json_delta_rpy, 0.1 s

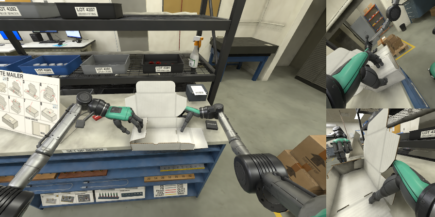R 575 -146 234, -23 76 -60, 79 51 34, 96, tips 17 -13 123, 24 106 124, 6 107 125, -10 40 66, -22 39 60. L 496 62 283, -5 -34 -94, 11 93 -35, 41, tips 15 -19 125, 24 -75 126, 6 -74 125, -10 -40 66, -21 -39 59. Base. Head -8 36. Camera 110 -12 709, 77 -11 -63, -14 -99 1

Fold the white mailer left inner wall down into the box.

{"right": {"position": {"x": -0.8, "y": 1.0, "z": -1.6}}, "left": {"grip": 0.42}}
